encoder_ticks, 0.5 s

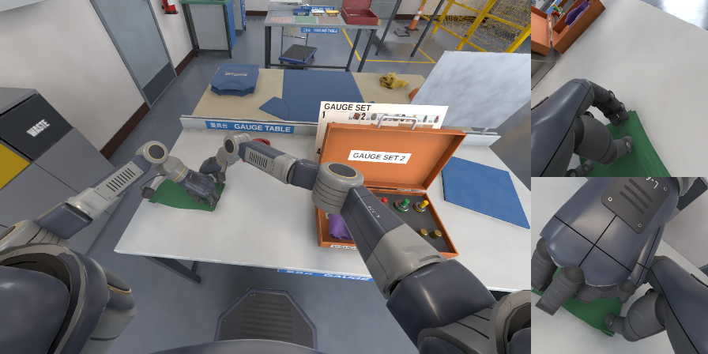R joints -21 71 -77 33 93 -50 -41, 510 241 24, 0 1 -100, 10 100 1, 22, tips 15 29 125, 24 65 125, 6 66 125, -10 40 66, -22 39 59. L joints 67 65 -92 84 102 -79 -83, 425 249 24, 1 0 -100, 10 100 0, 21, tips 15 -29 124, 23 -65 126, 6 -65 125, -10 -40 66, -21 -39 60. Torso joints 553. Base. Head 5 52. Camera 109 9 607, 61 5 -79, 9 -100 0
1809,2857,1169,2424,3108,1477,1578,22,15,29,125,24,65,125,6,66,125,-10,40,66,-22,39,59,2811,2786,1006,3001,3204,1149,1106,21,15,-29,124,23,-65,126,6,-65,125,-10,-40,66,-21,-39,60,553,0,0,2048,2105,2640

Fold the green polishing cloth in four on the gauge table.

1808,2851,1170,2421,3108,1480,1573,22,15,29,125,24,65,126,6,66,125,-10,41,65,-21,39,59,2809,2779,1003,2996,3199,1153,1101,22,15,-28,125,24,-65,126,6,-65,126,-10,-40,66,-21,-39,60,553,0,0,2048,2105,2640
